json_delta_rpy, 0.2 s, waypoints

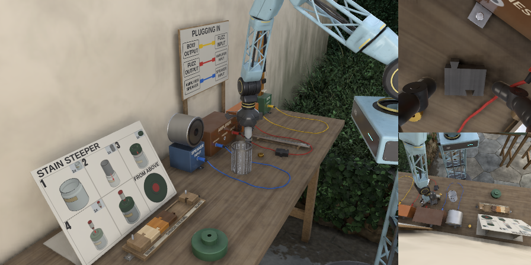R 558 -309 30, 1 -3 -100, 15 -99 4, 75, tips 0 -51 176, 30 125 157, 0 48 178, -30 124 157. Camera 452 1069 690, 21 -89 -40, -97 -22 -3

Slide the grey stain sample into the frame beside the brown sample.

{"arm": {"position": {"x": 0.0, "y": -0.1, "z": 0.1}, "grip": 0.43, "thumb": {"thumb_x": 0.0, "thumb_y": 5.0, "thumb_z": 0.0}, "index": {"index_x": 0.0, "index_y": 0.2, "index_z": -0.2}, "middle": {"middle_x": 0.0, "middle_y": -5.0, "middle_z": 0.0}}}
